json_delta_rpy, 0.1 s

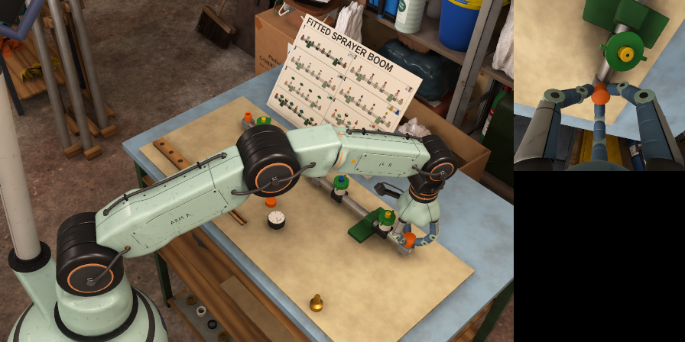R 593 -296 77, 0 0 -100, 98 -18 0, 23, tips 0 -17 145, 18 11 146, -17 11 146. Base. Camera -195 -682 1104, 46 54 -71, 76 -65 0

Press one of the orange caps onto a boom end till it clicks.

{"arm": {"grip": 0.06}}
